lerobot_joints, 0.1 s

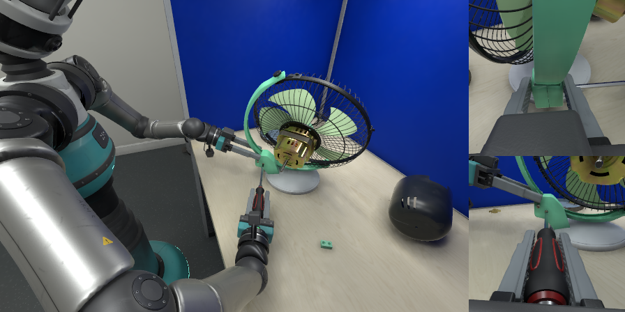R joints 65 58 -114 87 -138 -49 27, 440 -118 62, 46 89 -2, 88 -46 -8, 30. L joints 18 33 -40 118 7 -43 33, 496 39 90, 84 -42 -35, -45 -89 0, 38. Torso joints 157. Camera 256 -515 507, 22 78 -58, 95 -30 -3
{"right_j1.pos": 64.6, "right_j2.pos": 58.1, "right_j3.pos": -114.1, "right_j4.pos": 86.8, "right_j5.pos": -138.1, "right_j6.pos": -49.3, "right_j7.pos": 26.9, "right_grip.pos": 37, "left_j1.pos": 18.1, "left_j2.pos": 33.1, "left_j3.pos": -39.6, "left_j4.pos": 117.6, "left_j5.pos": 6.6, "left_j6.pos": -43.4, "left_j7.pos": 32.6, "left_grip.pos": 48, "t1.pos": 156.6}

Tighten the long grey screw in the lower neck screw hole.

{"right_j1.pos": 65.6, "right_j2.pos": 56.6, "right_j3.pos": -115.4, "right_j4.pos": 87.1, "right_j5.pos": -134.9, "right_j6.pos": -49.3, "right_j7.pos": 38.2, "right_grip.pos": 0, "left_j1.pos": 18.1, "left_j2.pos": 32.6, "left_j3.pos": -40.4, "left_j4.pos": 118.0, "left_j5.pos": 6.5, "left_j6.pos": -43.4, "left_j7.pos": 32.4, "left_grip.pos": 33, "t1.pos": 156.6}
